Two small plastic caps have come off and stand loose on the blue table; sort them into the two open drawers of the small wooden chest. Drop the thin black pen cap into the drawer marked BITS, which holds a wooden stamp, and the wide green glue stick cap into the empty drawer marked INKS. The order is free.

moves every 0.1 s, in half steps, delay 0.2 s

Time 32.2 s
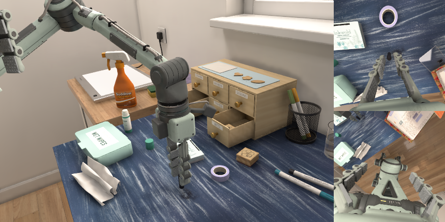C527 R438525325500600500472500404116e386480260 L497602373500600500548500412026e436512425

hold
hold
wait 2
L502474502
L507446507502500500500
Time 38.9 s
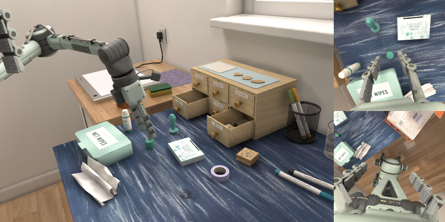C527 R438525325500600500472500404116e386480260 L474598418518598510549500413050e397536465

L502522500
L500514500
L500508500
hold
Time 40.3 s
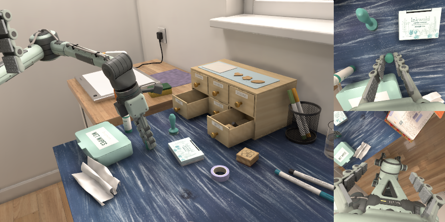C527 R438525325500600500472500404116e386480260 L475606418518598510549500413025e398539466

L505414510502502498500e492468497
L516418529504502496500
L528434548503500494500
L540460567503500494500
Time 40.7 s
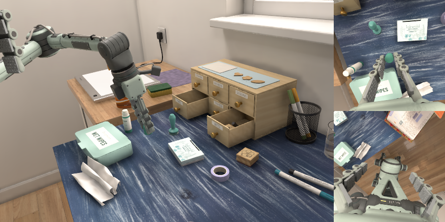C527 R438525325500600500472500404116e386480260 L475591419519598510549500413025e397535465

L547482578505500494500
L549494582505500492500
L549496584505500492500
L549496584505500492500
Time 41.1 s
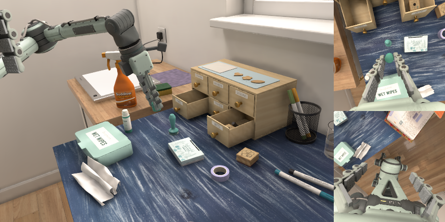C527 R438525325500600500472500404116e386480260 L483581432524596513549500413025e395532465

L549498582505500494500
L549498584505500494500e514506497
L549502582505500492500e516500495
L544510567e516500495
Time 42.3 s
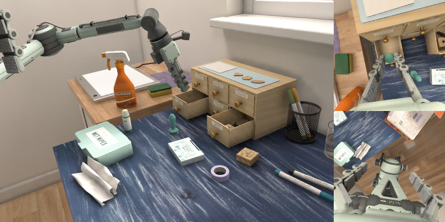C527 R438525325500600500472500404116e386480260 L504583467533593518548500412025e400535464

L521554510
L519558512
L515544509
L515536507
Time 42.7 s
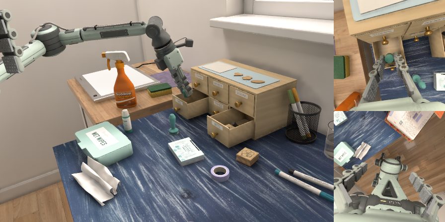C527 R438525325500600500472500404116e386480260 L507591469532593518548500412025e402535464

L515536507
L513534507
L508524505
L506516503
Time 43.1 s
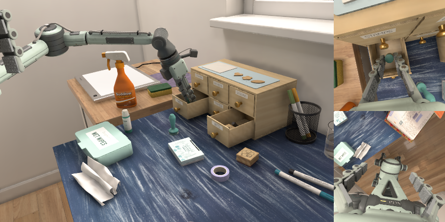C527 R438525325500600500472500404116e386480260 L510599470532593518548500412025e405535462

L504510502500500500509
hold
L500500500
L500500500
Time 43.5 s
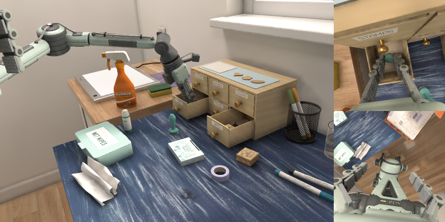C527 R438525325500600500472500404116e386480260 L511603471532593518548500412025e407535461

hold
hold
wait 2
L492478495
L483452491
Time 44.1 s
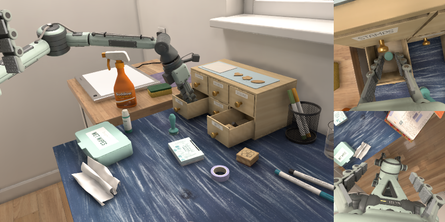C527 R438525325500600500472500404116e386480260 L511603471533593518548500412035e407535461

L477430488
L471420484500500500540
L468414483500500500540
L468414483500500502540
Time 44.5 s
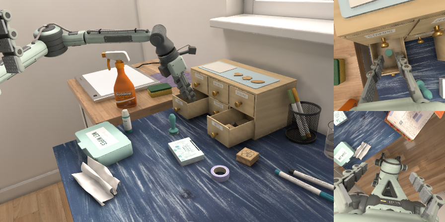C527 R438525325500600500472500404116e386480260 L508593469533593518548500412035e403536463

L469414485500500502540
L469416485500498502540e486460495
L475430486500500502540
L481446490500500502540
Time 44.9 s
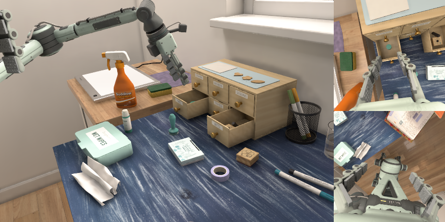C527 R438525325500600500472500404116e386480260 L502574466533593518548500412054e398534465

L490470495500500500535
L496490498
hold
hold
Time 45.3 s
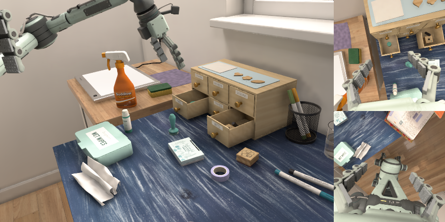C527 R438525325500600500472500404116e386480260 L497562463533593518548500412109e396528464

hold
hold
hold
hold
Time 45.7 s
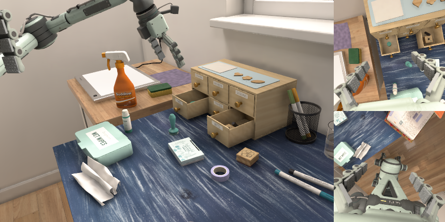C527 R438525325500600500472500404116e386480260 L497562463533593518548500412116e396529464

hold
hold
hold
hold
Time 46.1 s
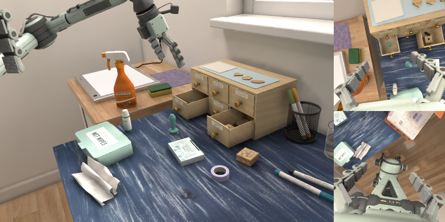C527 R438525325500600500472500404116e386480260 L497562463533593518548500412116e396529464

hold
hold
hold
hold
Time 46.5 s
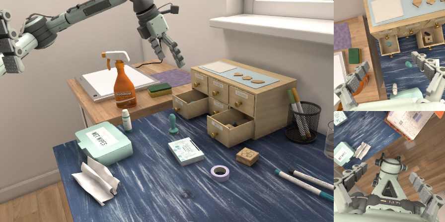C527 R438525325500600500472500404116e386480260 L497562463533593518548500412116e396529464

done
